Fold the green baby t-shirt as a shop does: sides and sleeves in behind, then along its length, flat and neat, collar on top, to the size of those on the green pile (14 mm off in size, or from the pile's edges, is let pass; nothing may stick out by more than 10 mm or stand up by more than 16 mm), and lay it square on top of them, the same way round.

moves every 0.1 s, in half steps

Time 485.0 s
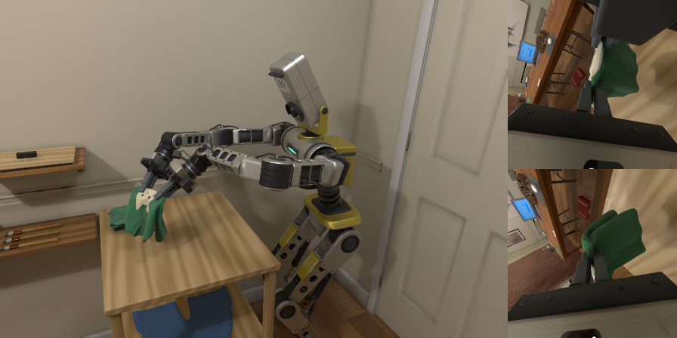C521 R409622507466563430537578551008e468599604 L424622496427558465537578551007e517585467

R463498501486514513500 L460498493486516513500
R464498502486514513500 L459498496488516512500
R464498502488514512500e499504507 L458498499488516512500
R463498505488514512500e498500505 L458498499488516514500
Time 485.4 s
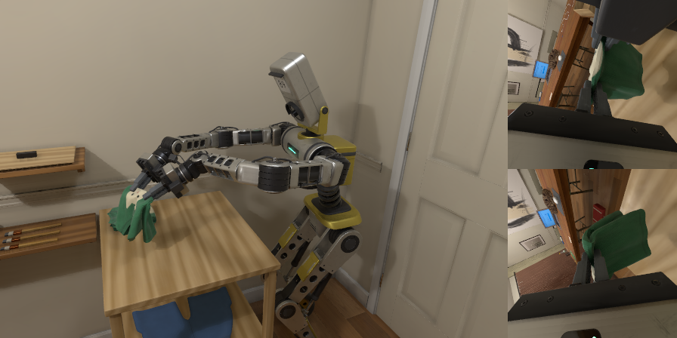C521 R401621508453552429534585539008e467601606 L414621496418548469535585539007e516587468

R464498507488514512500 L459498500488516514500
R466500506488514512500 L461498501488514514500
R466498506488514514500 L462498503488514514500
R466496508488512514500 L462498503488514514500
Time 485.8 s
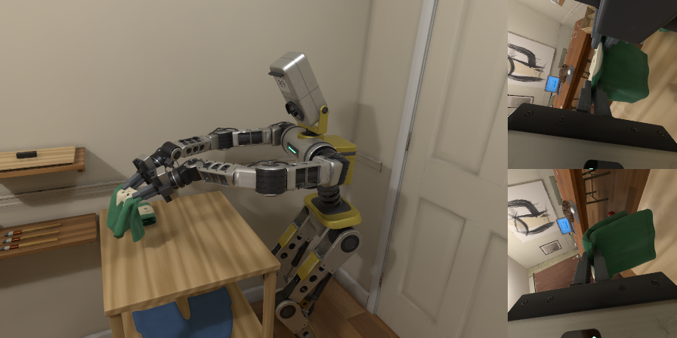C521 R394621509442542430530591529008e467603607 L407621496411538474530591530007e514590469

R468498507490512511500 L464498502490514511500
R469500509491512510500 L467498504491512510500
R473500507491510510500 L471498504492510512500
R475498507493510509500 L474498505492510512500
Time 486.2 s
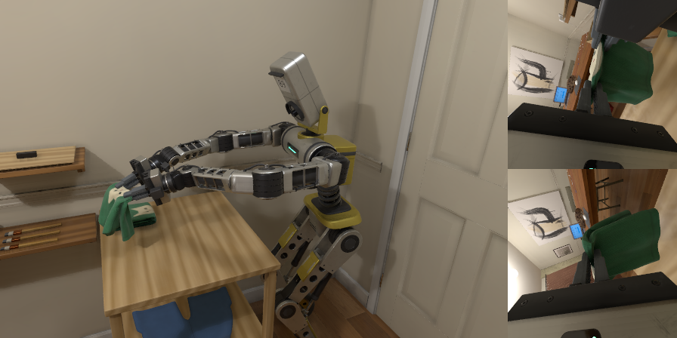C521 R387621511433531433524595519008e468606606 L398621497406527481523595520007e512594471

R479500507493508509500 L476498504493510509500
R483500505494506507500 L479498502494508507500
R485500505495506504500 L484498503496506506500
R490498502497504503500 L490500502497504503500
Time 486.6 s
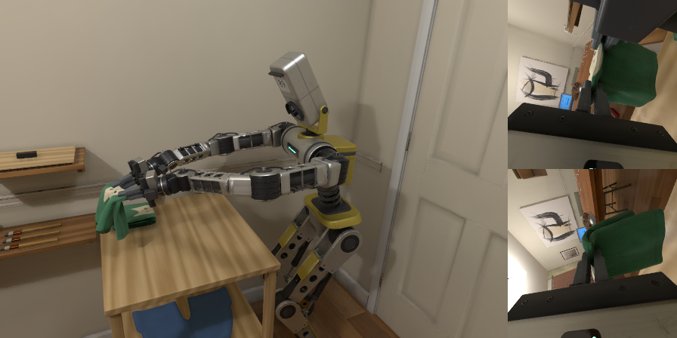C521 R383621512429525435520597515008e468608604 L394621498404522485520597516007e510596473

R494500502499502503500 L494500501
hold
L500500500499500503500
hold
